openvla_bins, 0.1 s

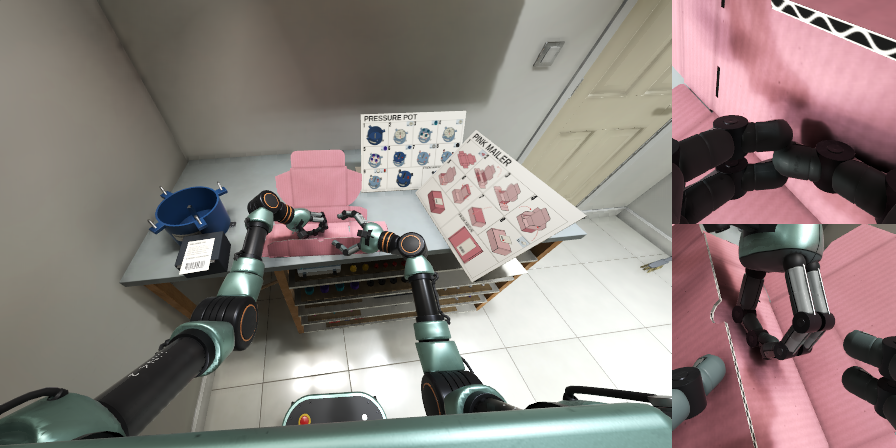R 10 19 714, -82 -19 54, 26 -97 4, 67, tips 0 -43 142, 12 41 143, -12 42 143. L -48 20 795, 67 31 68, -68 63 38, 0, tips 0 3 127, 12 -4 130, -12 -4 130. Base. Head -3 48. Camera 1422, 0 -67 -74

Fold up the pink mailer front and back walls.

128 127 131 128 128 128 103 128 128 128 128 128 128 128 128 128 128 128 128 128 128 128 0 128 128 128 128 128 128 128 128 128 128 128 128 128 128
